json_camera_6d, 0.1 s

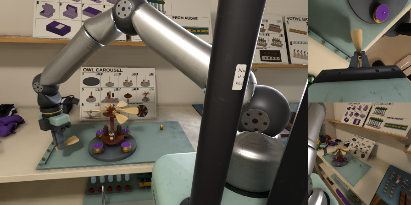R -338 154 700, 5 95 31, 84 12 -53, 10. Camera 1295, 4 -93 -36
{"arm": {"position": [-0.338, 0.154, 0.700], "rotation": [0.539, -0.287, 0.792, 0.841, 0.122, -0.528], "gripper": 0.010}}

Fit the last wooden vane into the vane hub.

{"arm": {"position": [-0.320, 0.137, 0.703], "rotation": [0.193, -0.351, 0.916, 0.979, 0.010, -0.203], "gripper": 0.007}}
